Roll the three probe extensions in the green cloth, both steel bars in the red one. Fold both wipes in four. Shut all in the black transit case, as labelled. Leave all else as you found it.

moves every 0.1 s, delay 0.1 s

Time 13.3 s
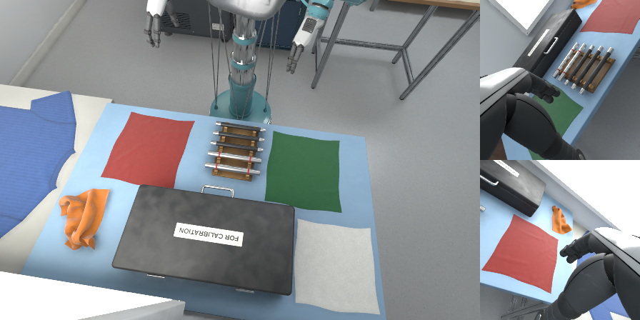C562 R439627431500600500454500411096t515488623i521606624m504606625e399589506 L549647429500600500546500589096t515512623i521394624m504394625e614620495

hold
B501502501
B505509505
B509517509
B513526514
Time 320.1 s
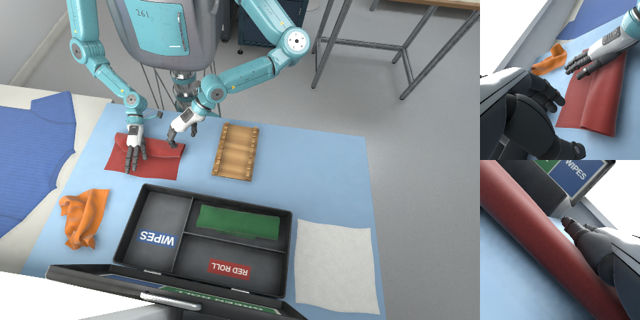C562 R404715360500588453499453412030t556604575i527644596m504653602e352663452 L450682366488599492580514559060t515491624i522416626m504416625e540626415

R497503488
R497503490
R498503493
R498503495t500500499
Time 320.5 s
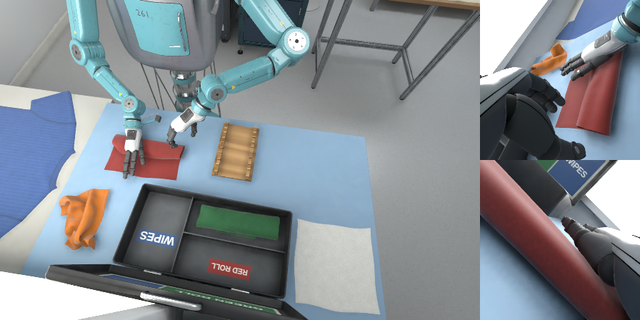C562 R403715356500589454499454411030t556604575i527644596m504653602e354663450 L451682366488599492580514559060t515491624i522416626m504416625e540626415

hold
Rt500500499
hold
hold
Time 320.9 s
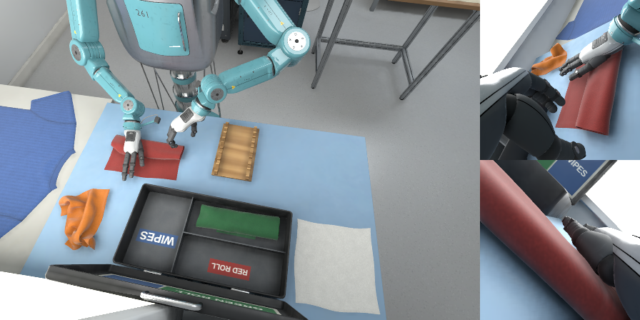C562 R402715355500589454499454411030t556604574i527644596m504653602e354662449 L450682366488599492580514559060t515491624i522416626m504416625e540626415

R500503499
Rt500500501
R500501501
R500498502
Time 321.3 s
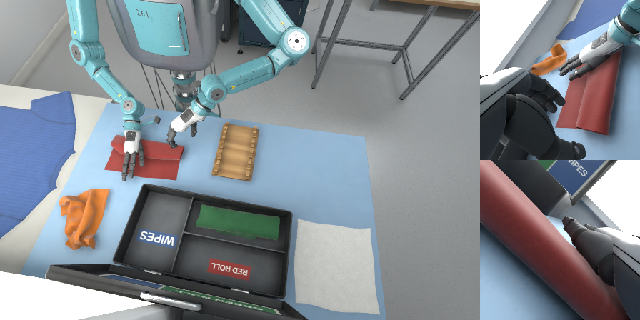C562 R402715355500589454499454411030t556604574i527644596m504653602e354662449 L451682366488599492580514559060t515491624i522416626m504416625e540626415

R500495505
R501491509
R502491514
R503495519e492502510
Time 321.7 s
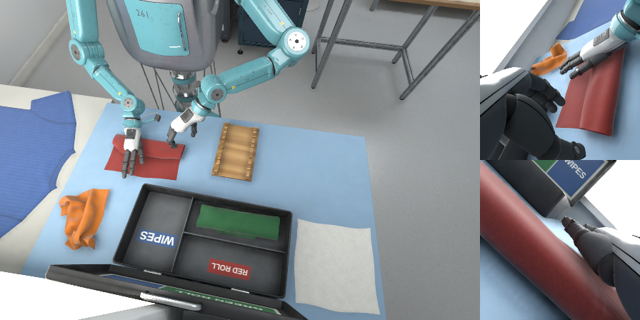C562 R403712358500588453499453412030t556604575i527644596m504653602e351663452 L450682366488599492580514559060t515491624i522416626m504416625e540626415

R504499522
R503500522
R503503521
R503506517
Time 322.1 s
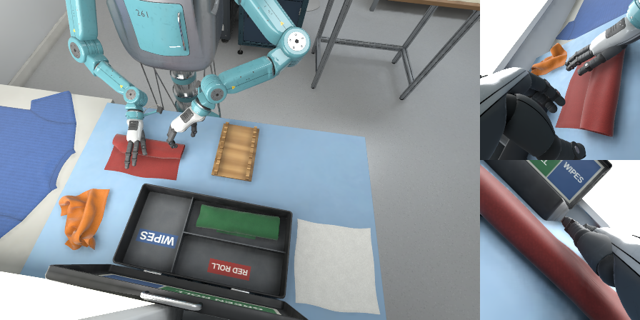C562 R404711367500588453499453412030t556604575i527644596m504653602e349665458 L451682366488599492580514559060t515491624i522416626m504416625e540626415

R502509512
R501509507
R501506502
R500503498
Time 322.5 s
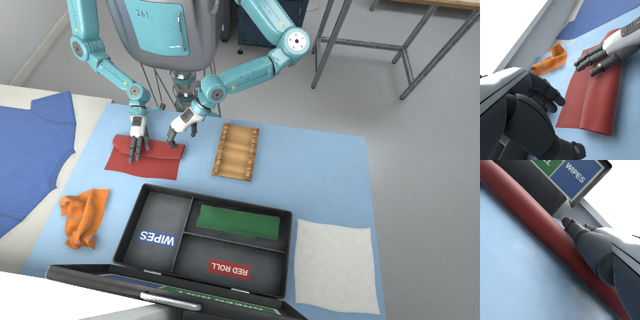C562 R405715371499588453499453412030t556604575i527644596m504653602e350666460 L451682366488599492580514559060t515491624i522416626m504416625e540626415

R499501495
R498501492
R498501489
R498501488
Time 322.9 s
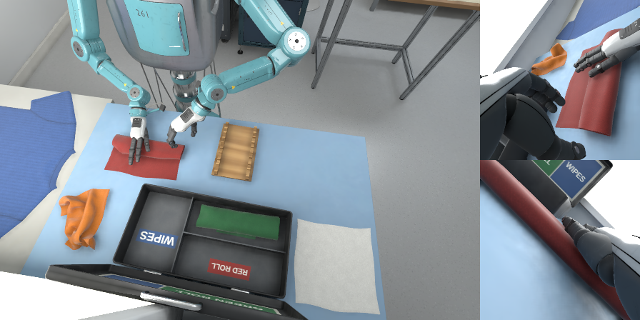C562 R405715369500588453499453412030t556604574i527644596m504653602e350665459 L451682366488599492580514559060t515491624i522416626m504416625e540626415

R498501487
R497502486e502497488
R497502486
R497503487
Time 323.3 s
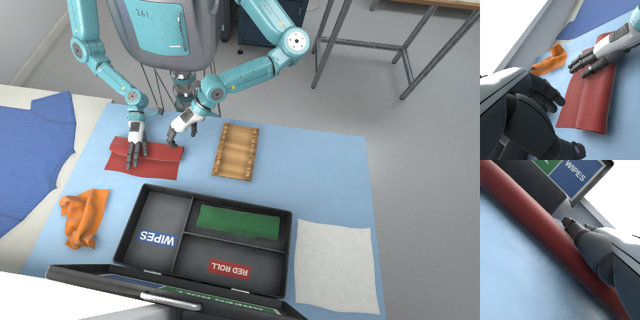C562 R404714363500588453499453412030t556604575i527644596m504653602e351664454 L450682366488599492580514559060t515491624i522416626m504416625e540626415

R497503486
R497503486
R497503486
R497502487
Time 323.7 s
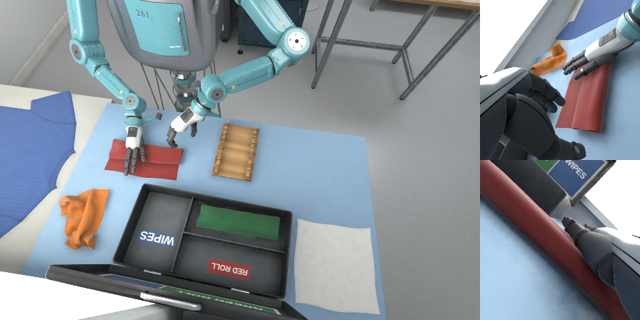C562 R403714358500588453499453412030t556604575i527644596m504653602e353663451 L451682366488599492580514559060t515491624i522416626m504416625e540626415

R497502487t500500499
R497502486
R498503486
R498503487
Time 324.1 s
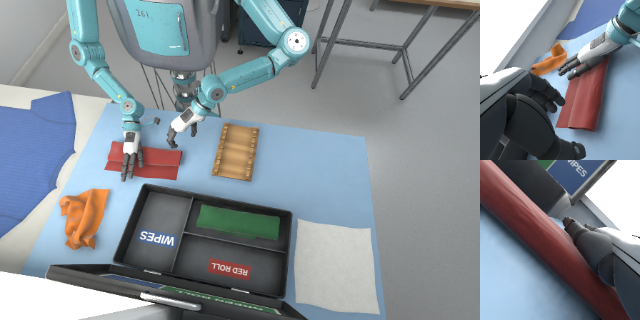C562 R402714352500588453499453412029t555604574i527644596m504653602e355662447 L450682366488599492580514559060t515491624i522416626m504416625e540626415

R498502487
R498502487t500500501
R497502487
R497502486t500500501
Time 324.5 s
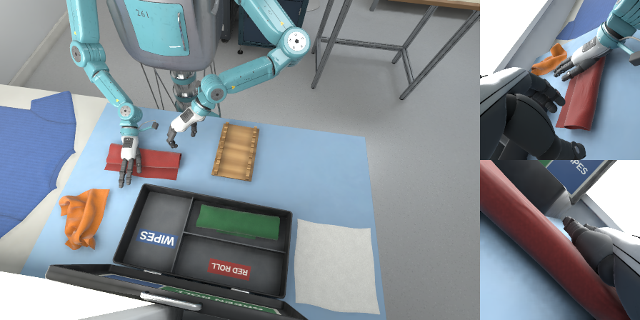C562 R401715347500588453499453412030t556604574i527644596m504653602e357660444 L451682366488599492580514559060t515491624i522416626m504416625e540626415

R497502486e505494489
R497502487
R497502488
R498501489t502499500
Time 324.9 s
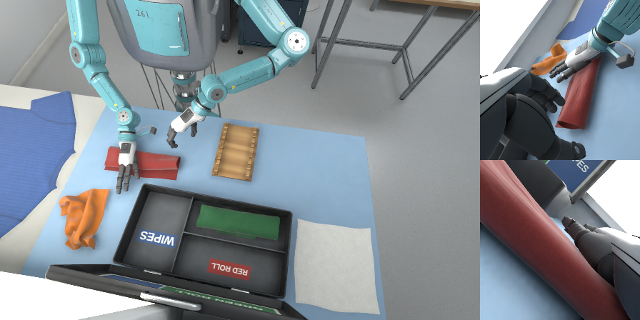C562 R400715341500589453499453412030t556604575i527644596m504653602e359658439 L451682366488599492580514559060t515491624i522416626m504416625e540626415

R498501491
R498501493t500499500
R499501495t499500500
hold
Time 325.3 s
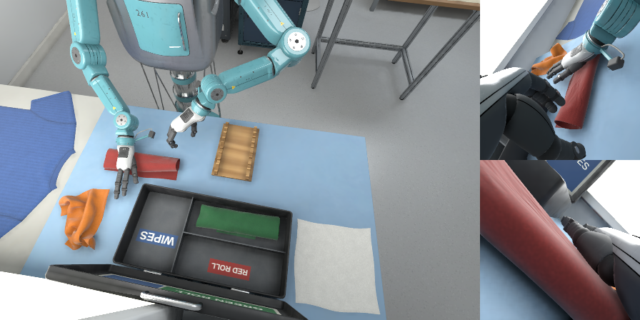C562 R399715337500589454499454411030t556603575i527644596m504653602e361657437 L450682366488599492580514559060t515491624i522416626m504416625e540626415

Rt499501500
hold
hold
R500498501
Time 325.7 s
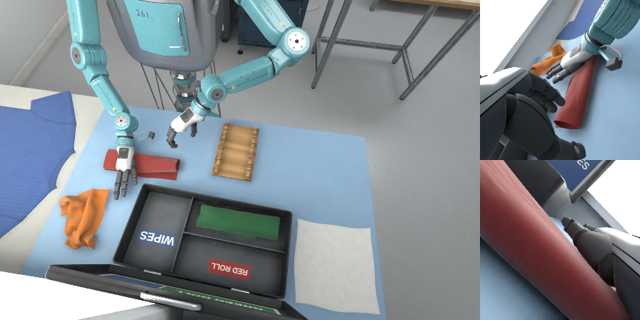C562 R399715337500589453499453411030t556604575i527644596m504653602e361657437 L451682366488599492580514559060t515491624i522416626m504416625e540626415

R500495503
R501492506t501500500
R501490510
R502493514t501500500
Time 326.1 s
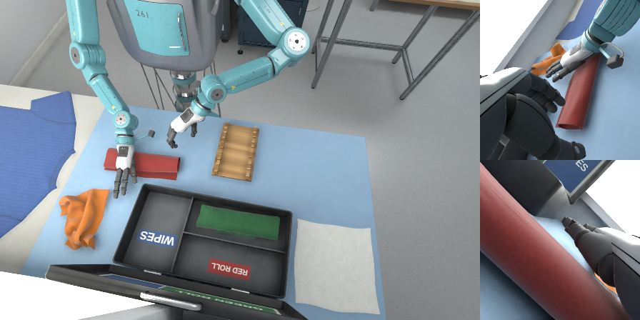C562 R400712339499588453499453412030t556604575i527644596m504653602e358658439 L450682366488599492580514559060t515491624i522416626m504416625e540626415

R503497518t499500500
R503499520t499500500
R503499520e490504512
R502501520
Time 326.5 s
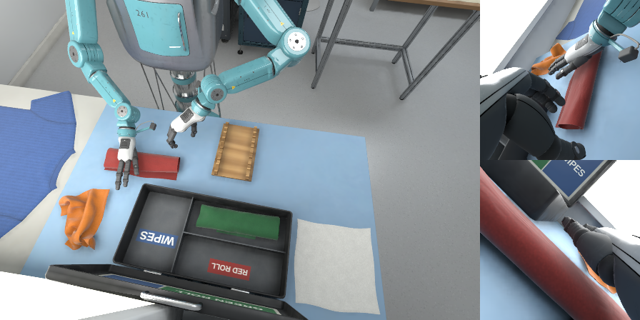C562 R401711347499588453499453412030t555604574i527644596m504653602e354660444 L451682366488599492580514559060t515491624i522416626m504416625e540626415

R503503520
R503506516
R502509512
R500509507
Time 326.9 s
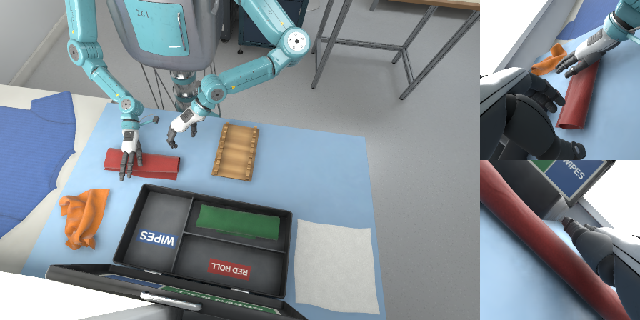C562 R402712354499588453499453412030t556604574i527644596m504653602e353662449 L451682366488599492580514559060t515491624i522416626m504416625e540626415

R500508504
R500504500
R500502497
R499502494
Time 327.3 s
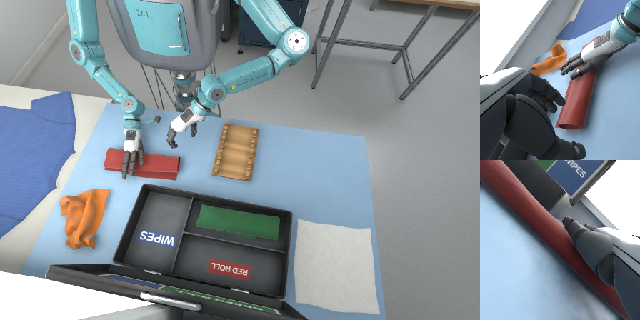C562 R402715356500588453499453412030t555604574i527644596m504653602e353663450 L451682366488599492580514559060t515491624i522416626m504416625e540626415

R498502491
R498502489
R498502488
R498502487
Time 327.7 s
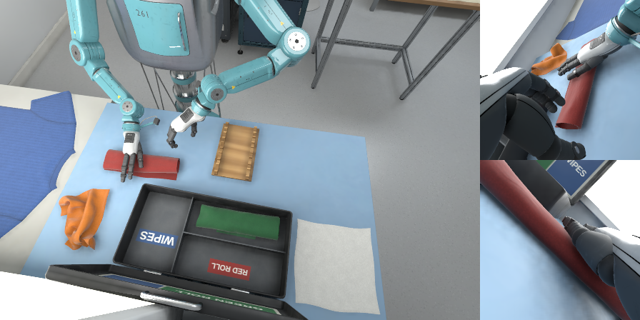C562 R402714352500588453499453412030t556604574i527644596m504653602e355662447 L451682366488599492580514559060t515491624i522416626m504416625e540626415

R498502487
R497503487t500500501
R497503487
R497503487
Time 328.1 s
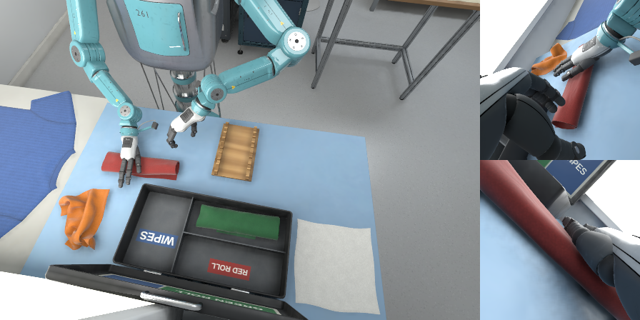C562 R401714346500588453499453412030t556604574i527644596m504653602e357660444 L451682366488599492580514559060t515491624i522416626m504416625e540626415

R497503487e505494489
R497503487t501500500
R497503487
R497502487t499500500
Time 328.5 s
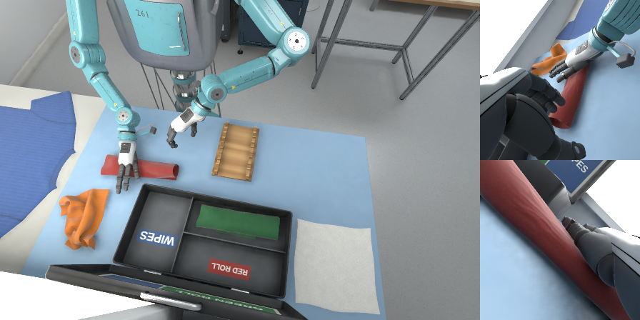C562 R400714341500588453499453412030t557603575i527644596m504653602e359658439 L451682366488599492580514559060t515491624i522416626m504416625e540626415

R497503488t497501500
R496503487t496501500
R496503487t498501500
R498503487t501500500
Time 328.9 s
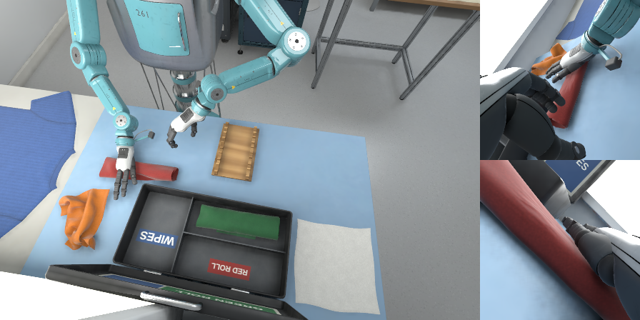C562 R399714336500588453499453412029t553605574i527644596m504653602e362656435 L450682366488599492580514559060t515491624i522416626m504416625e540626415

R498503487t502499500
R497503487
R497503488t501499500
R498503489
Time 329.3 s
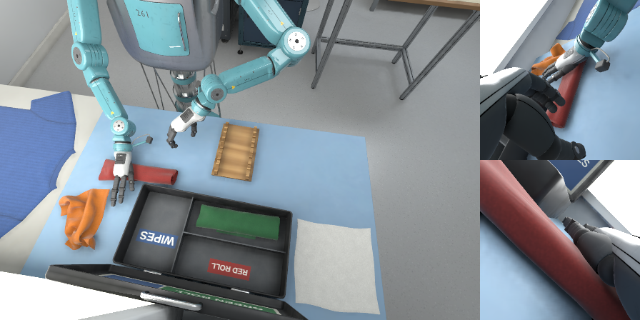C562 R398714330500589453499453411029t555604574i527644596m504653602e367653431 L450682366488599492580514559060t515491624i522416626m504416625e540626415

R498502491t502500500
R499502494
R499502496
R499502497
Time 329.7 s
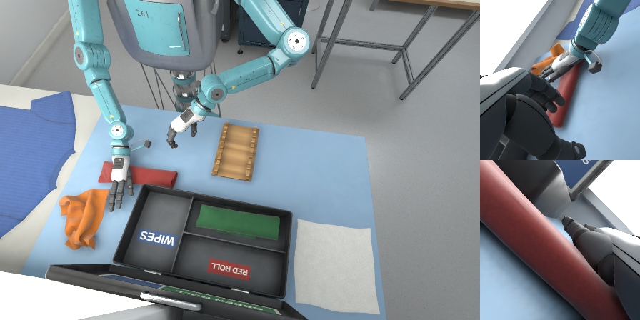C562 R398715327500589454499454411030t557604574i527644596m504653602e370650429 L451682366488599492580514559060t515491624i522416626m504416625e540626415

hold
Rt499500501
hold
hold
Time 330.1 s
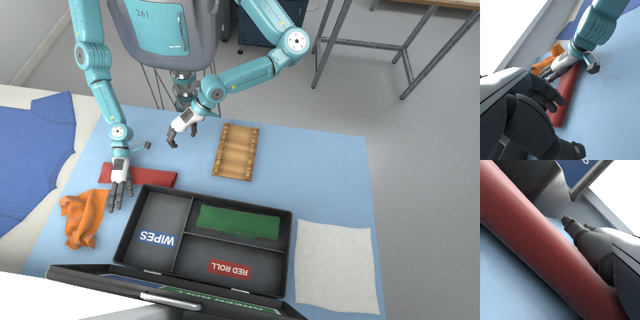C562 R398715326500589454499454411030t556604574i527644596m504653602e371650428 L451682366488599492580514559060t515491624i522416626m504416625e540626415

R499498501t501500500
R499494502501501501500
R501488503501501500500t499500500
R503484504502501500500t497501500
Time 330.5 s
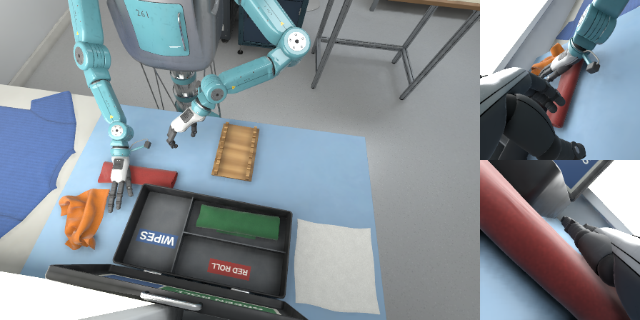C562 R398713326499589455499454411031t557603575i527644596m504653602e368651429 L450682366488599492580514559060t515491624i522416626m504416625e540626415

R505481506505502500500
R508479507509503499500t499501500
R509480508512503499500e490492493
R510481509513503499500e494490491
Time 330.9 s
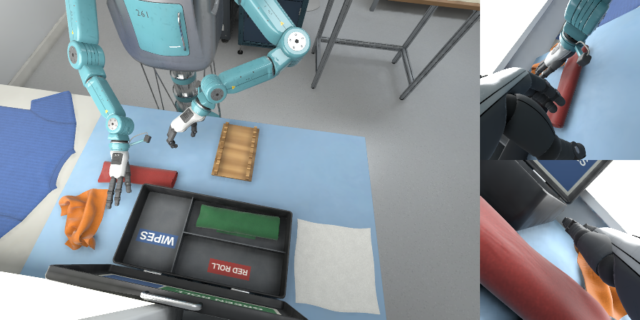C562 R400705329499593463495463407030t555604575i527644596m504653602e362650428 L450682366488599492580514559060t515491624i522416626m504416625e540626415

R510482510512503499500e498490491
R511481510512503499500t500500499
R511481510513503499500t500501500
R510482510513503499500
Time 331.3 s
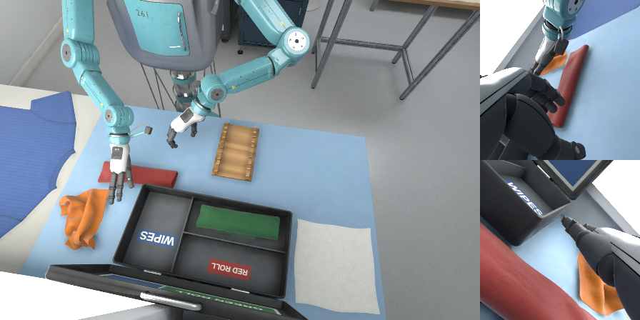C562 R405697334499598481490481402030t557603574i527644596m504653602e363646425 L450682366488599492580514559060t515491624i522416626m504416625e540626415

R509483509511503499500
R508485508510503499500
R506489505508502500500t501499500
R504493503505501500500
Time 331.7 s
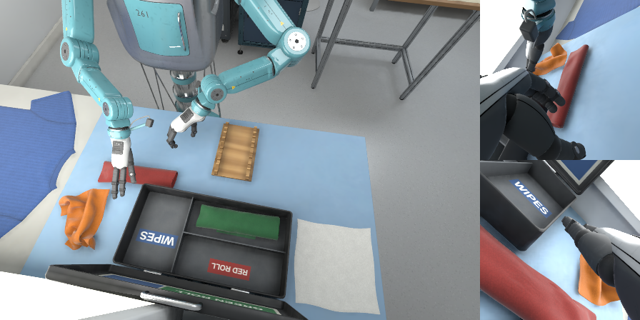C562 R408690339500600497486497401030t556604574i527644596m504653602e366642421 L450682366488599492580514559060t515491624i522416626m504416625e540626415

R502496502t499500500
Rt499500500
hold
hold
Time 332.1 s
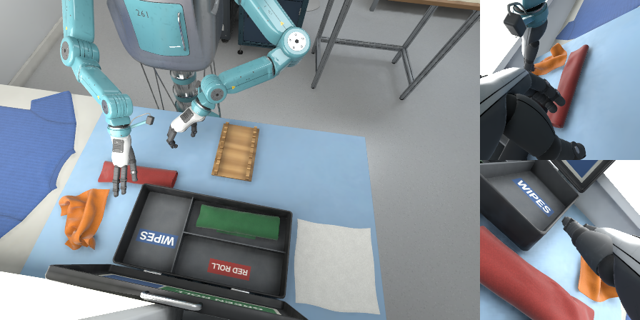C562 R409689340500600500485500401030t555604574i527644596m504653602e366642421 L450682366488599492580514559060t515491624i522416626m504416625e540626415

Rt501500500
Rt511493505i499495506m500498503
Rt523468521i498488513m500488511
Rt514438538i496473522m500470519
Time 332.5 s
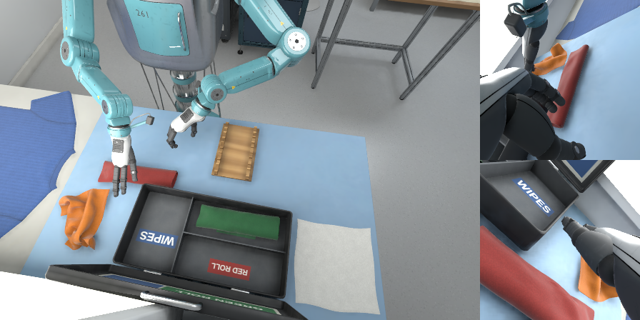C562 R409689340500600500485500401032t562599577i526641600m504652604e366642421 L450682366488599492580514559060t515491624i522416626m504416625e540626415

Rt480416544i496473519m500465518
Rt442415529m500468511
Rt451446512i498486506
Rt466472499
